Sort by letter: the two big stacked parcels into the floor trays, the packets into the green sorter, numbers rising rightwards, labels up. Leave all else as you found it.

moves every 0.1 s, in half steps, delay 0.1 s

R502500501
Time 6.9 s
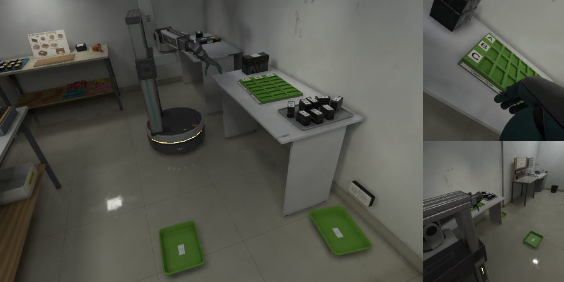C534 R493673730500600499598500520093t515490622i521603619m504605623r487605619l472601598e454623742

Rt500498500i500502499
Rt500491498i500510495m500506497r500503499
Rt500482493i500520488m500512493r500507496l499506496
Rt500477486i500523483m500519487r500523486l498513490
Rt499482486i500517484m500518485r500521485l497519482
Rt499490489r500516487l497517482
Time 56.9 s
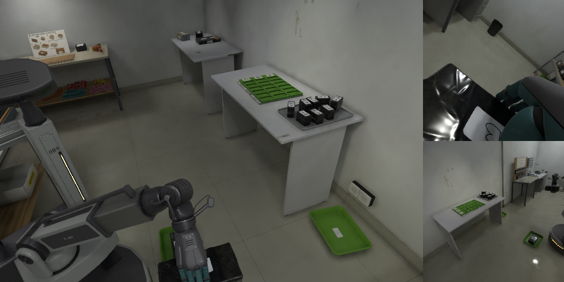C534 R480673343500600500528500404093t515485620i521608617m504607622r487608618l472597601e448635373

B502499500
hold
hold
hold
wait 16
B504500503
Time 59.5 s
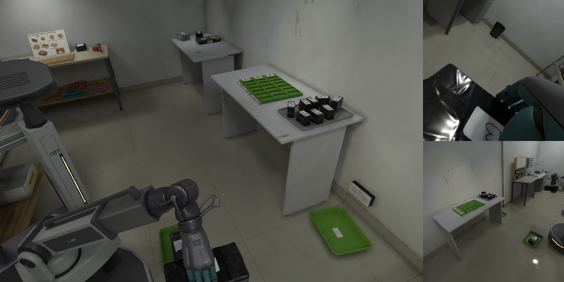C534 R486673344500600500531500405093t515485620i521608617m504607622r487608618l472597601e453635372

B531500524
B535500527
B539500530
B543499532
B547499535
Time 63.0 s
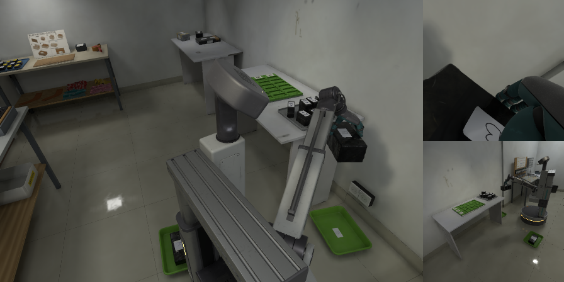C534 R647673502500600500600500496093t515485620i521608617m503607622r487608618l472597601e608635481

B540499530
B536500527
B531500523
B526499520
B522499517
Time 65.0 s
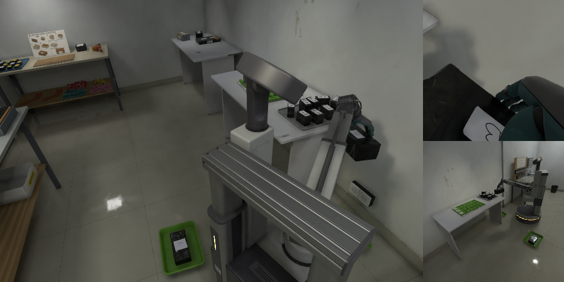C534 R679697524499600499599501513093t515485620i521608617m504607622r487608618l472597601e640655498

R534628489
R522632493
R513632494501498498500
R508632496
R503632497
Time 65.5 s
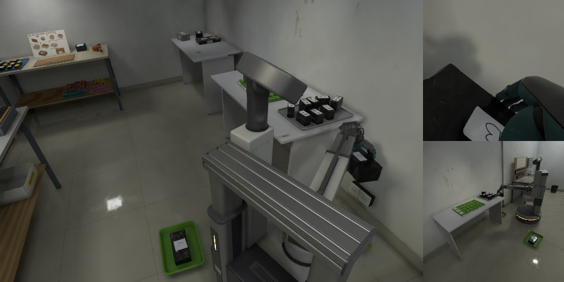C534 R687732521500600499599500514093t515485620i521608617m504607622r487608618l472597601e646685495

R503632499
R501632498
R503632499502498501500
R503630497
R503632497
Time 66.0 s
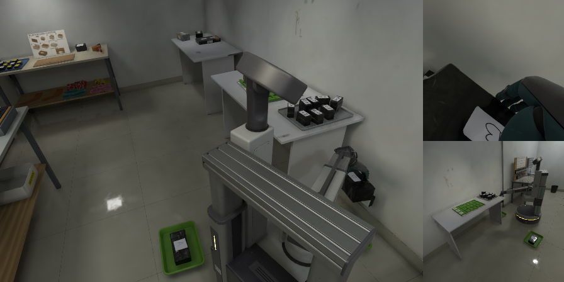C534 R688769521500600500599500515093t515485620i521608617m504607622r487608618l472597601e647716494

R503632499
R503630499
R503628497500498500500
R503630497
R503630497
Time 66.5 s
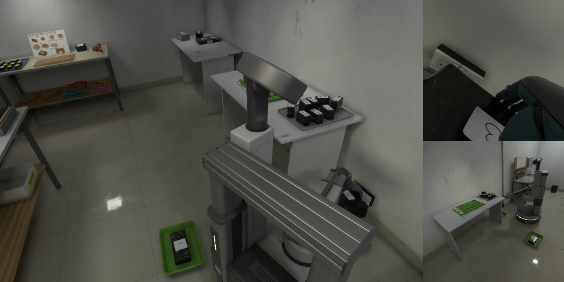C534 R689805521500600500599500516093t515485620i521608617m504607622r487608618l472597601e648747494

R503630497
R503630497
R503630499
R503630499
R503622497
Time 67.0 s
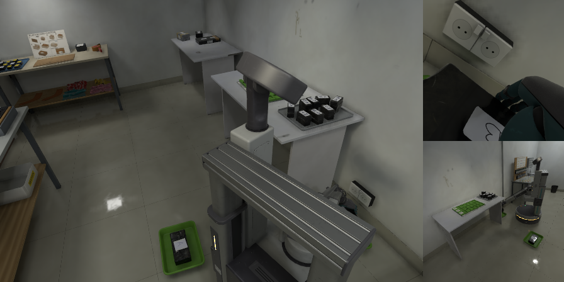C534 R690842521500600500599500516093t515485620i521608617m504607622r487608618l472597601e650779496

R501608496t498515502
R501582498
R500552500
R500522500
hold
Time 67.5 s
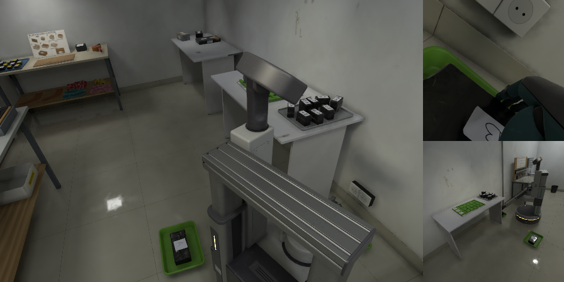C534 R691868520500600500599500516093t515485620i521608617m504607622r487608618l472597601e652804497

hold
hold
R500498500
R500502500
R500506500
R500508500
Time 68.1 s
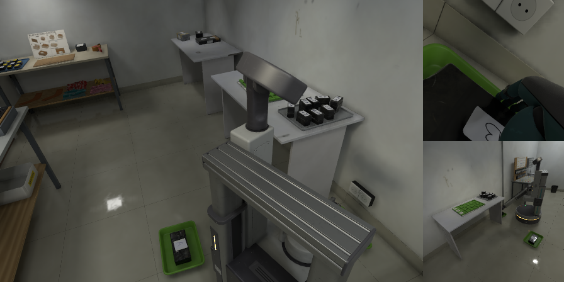C534 R690870520500600500599500516093t515485620i521608617m504607622r487608618l472597601e651805497

R500510500
R501510498
R500496500
hold
hold
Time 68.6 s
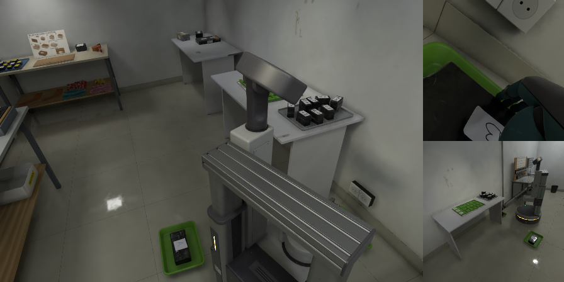C534 R690871520501600500599499516093t515485620i521608617m504607622r487608618l472597601e651806497

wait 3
R501500498t498507501i500495502m500496501r500497501
Rt499500500i500501500m500500499r500501500
R500500500t500499500m500501500
Rt500499499m500501499r500501499l500501499
Ri500500499r500501499
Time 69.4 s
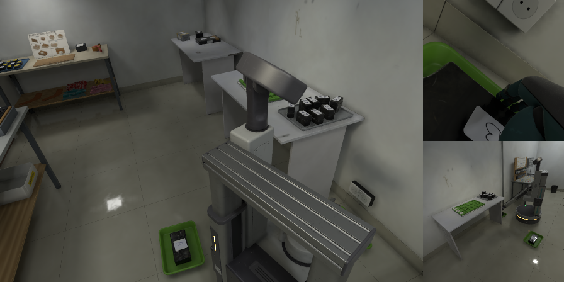C534 R690871520500600500599500516093t515483620i521610616m504609621r487610617l472597601e651806497

Rt500499499i500501499m500501499l500502499
Rt501496497i500505496m500505497r500505497l500504498
Rt502493495i500508494m500508495r500507495l501507496
Rt499491495i500507494m500510493r500508494l500515489
Rt498491495i500506494m500509493r500511492
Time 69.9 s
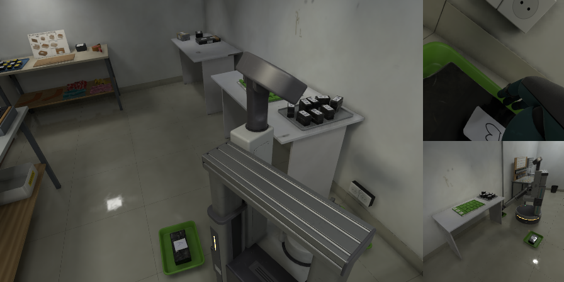C534 R690871520500600500599500516093t517480617i521615614m504613618r487614614l472602598e652806497

Rt498493496i500505495m500506496r500508495
Ri500502497r500504497l499505495
Rr500500501
Rr500499501
R502492501
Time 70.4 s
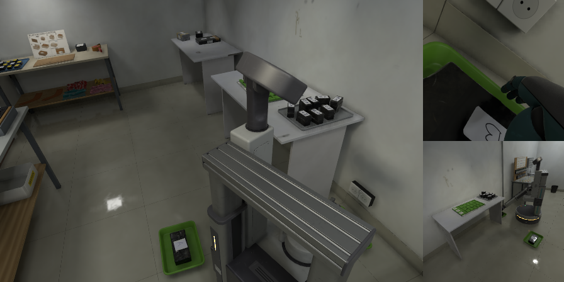C534 R690871520500600500599500516093t515471612i521621608m504623612r487624607l471616587e652806497

R502476501l500501499
R500456500
R496438499
R494416500500498500500
R489394500500494500500
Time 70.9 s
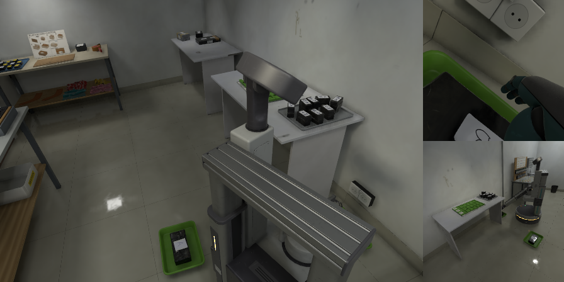C534 R690862520500600500599500516093t515472612i521621608m504623612r487623608l471617586e651798496

R485378501502488501500
R481376500504482499500
R478374501506478500500
R478374501506474500500
R479374499506472500500
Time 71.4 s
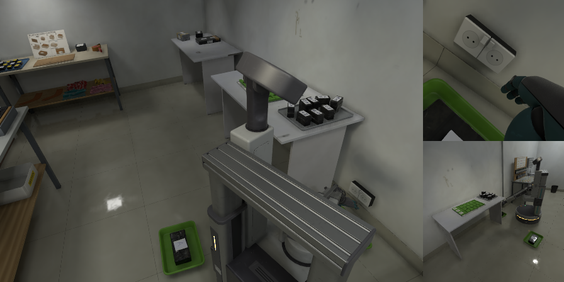C534 R686830521501600503596499528093t515472612i521621608m504623612r487623608l471617586e647769491

R477376500508472501500
R477376500508472501500
R477374500508470503500
R477374500508468503500
R477376500508468503500
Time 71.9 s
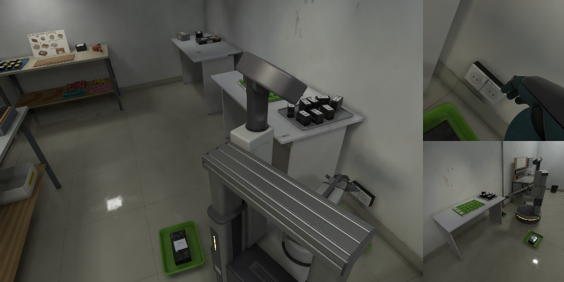C534 R678793521498600510583496555093t515472612i521621608m504623612r487623608l471617586e643734478

R477376500509470503500
R477376500509470503500
R477376500507470505500
R477374500507470505500
R476374502507472505500
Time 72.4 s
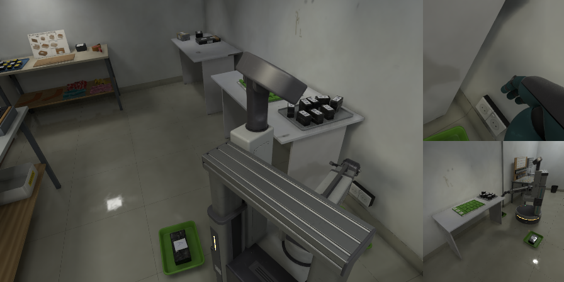C534 R671759521493599515565493576093t515472612i521621608m504623612r487623608l471617586e643707471

R478374503507474505500
R480382502506476506500
R480390502504478506500
R485410501502484505500
R489436500503488503500
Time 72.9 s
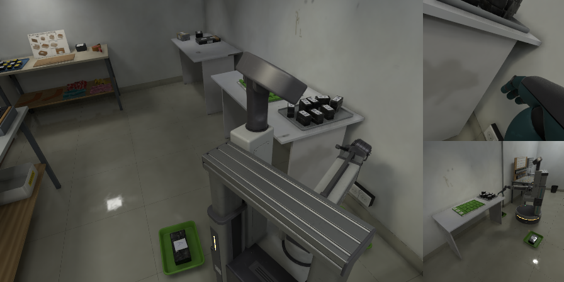C534 R665730521487598518548490587093t515472612i521621608m504623612r487623608l471617586e645687469

R496462501501494503500
R500484500
R502498501
hold
hold
hold
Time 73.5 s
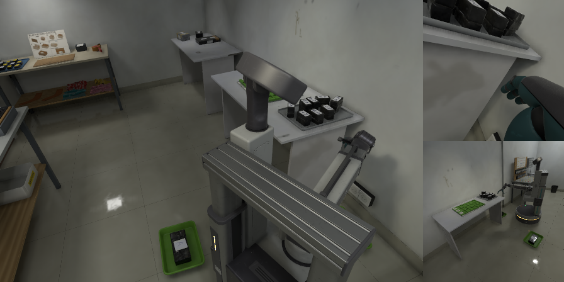C534 R663720521485597518543490590093t515472612i521621608m504623612r487623608l471617586e645680468

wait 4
R502494501e502494501
R502486501
R503480499e503480499
R503474499e503474499
R502466501e502466501
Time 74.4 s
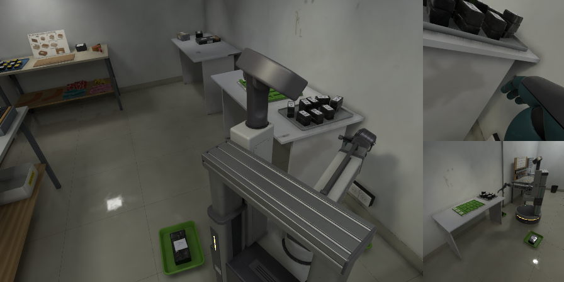C534 R663717521485597518543490590093t515472612i521621608m504623612r487623608l471617586e645677468

R500462500e500462500
R503456499e500456500
R503450499e502452501
R502444501e502446501
R500446500e502448501
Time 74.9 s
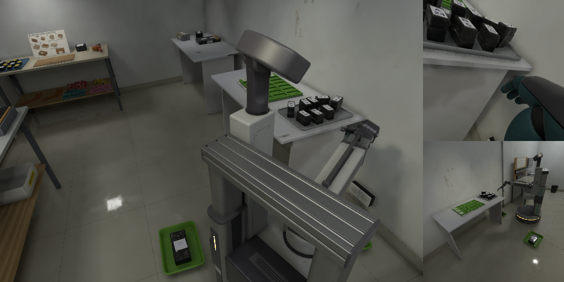C534 R663705521485597518543490590093t515472612i521621608m504623612r487623608l471617586e645666468

R502452501e500452500
R503458499e502458501
R503458499e503458499
R502454501e500454500
R502456501e502456501
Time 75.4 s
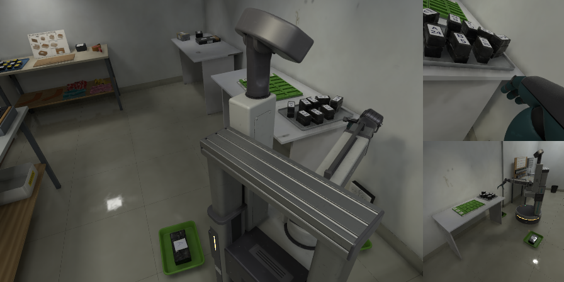C534 R663692521485597518543490590093t515472612i521621608m504623612r487623608l471617586e645653468

R501456498e500458500
R503460499e501460498
R502464501e502464501
R502462501e502460501
R503456499e500456500
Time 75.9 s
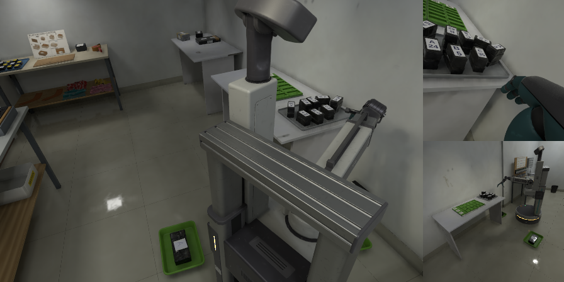C534 R663680521485597518543490590093t515472612i521621608m504623612r487623608l471617586e646641469

R503456499e501456498
R502460501e500460500
R500464500e500464500
R501460498e501460498
R503456499e503456499
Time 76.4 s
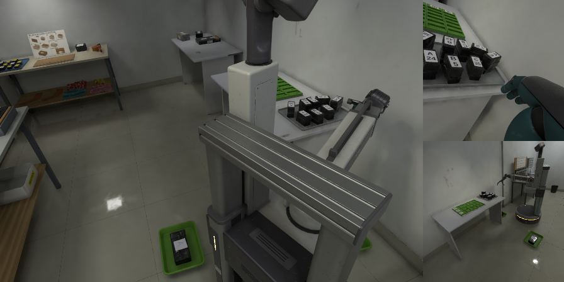C534 R663669521485597518543490590093t515472612i521621608m504623612r487623608l471617586e645630469

R502454501e502454501
R502454501e502454501
R503454499e502454501
R503452499e503454499
R502460501e502460501
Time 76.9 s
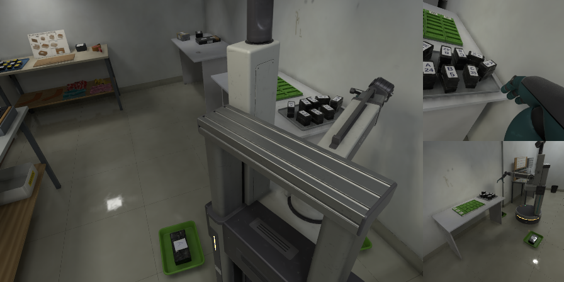C534 R663657521485597518543490590093t515472612i521621608m504623612r487623608l471617586e645618468

R502460501e502460501
R503456499e500456500
R503454499e501454498
R503458499e500458500
R502458501e500458500
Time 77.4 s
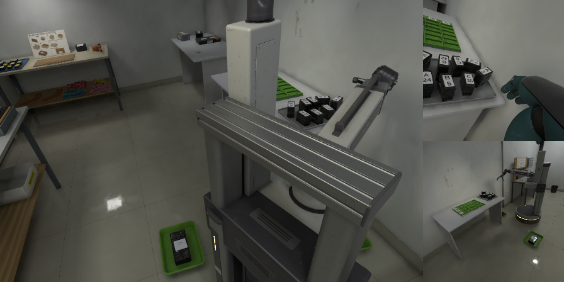C534 R663645521485597518543490590093t515472612i521621608m504623612r487623608l471617586e646606468

R502462501e500462500
R503464499e500464500
R503462499e501462498
R503464499e500464500
R502464501e502464501
